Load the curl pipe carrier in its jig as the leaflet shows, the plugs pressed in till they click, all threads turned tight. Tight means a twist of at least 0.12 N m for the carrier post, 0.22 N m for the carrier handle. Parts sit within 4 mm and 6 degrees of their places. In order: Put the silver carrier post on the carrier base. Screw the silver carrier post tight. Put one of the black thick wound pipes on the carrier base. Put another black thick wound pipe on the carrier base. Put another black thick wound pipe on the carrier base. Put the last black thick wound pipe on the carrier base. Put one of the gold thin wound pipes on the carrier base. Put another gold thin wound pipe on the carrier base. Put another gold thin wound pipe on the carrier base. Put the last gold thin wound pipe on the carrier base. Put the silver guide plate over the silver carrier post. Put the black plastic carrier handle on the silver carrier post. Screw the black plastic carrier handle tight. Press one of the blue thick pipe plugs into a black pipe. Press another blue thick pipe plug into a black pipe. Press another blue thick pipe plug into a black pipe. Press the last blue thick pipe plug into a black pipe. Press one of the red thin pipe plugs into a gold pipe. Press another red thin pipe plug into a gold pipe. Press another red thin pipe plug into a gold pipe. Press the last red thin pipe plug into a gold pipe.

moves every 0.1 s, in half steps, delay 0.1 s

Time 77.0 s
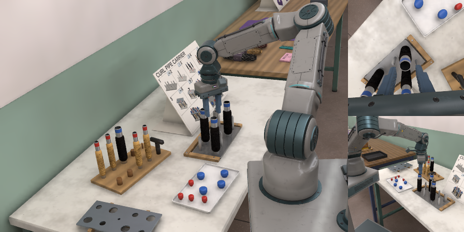C527 R516682601500600500411500454037e594599568

R401470553e410520544
R384494563e391538552
R380504559e382544547
R376506548
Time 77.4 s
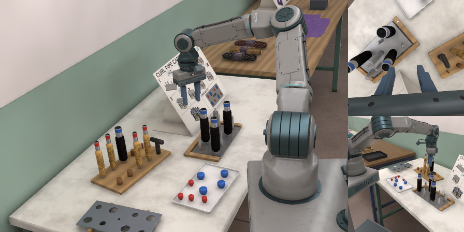C527 R495676612500600499411500454041e577601574

R372508531
R368510509
R369508483
R374508457
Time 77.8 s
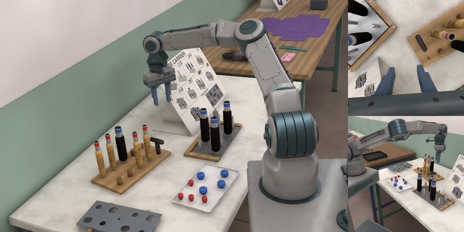C527 R464678616500600500411500454041e544611579

R382508440
R391508431
R401506430500500500500
R418504440
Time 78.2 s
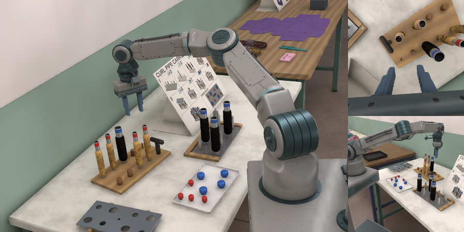C527 R440679602500600500411500454041e524615574

R437504454
R461504471
R480504484
R493502493
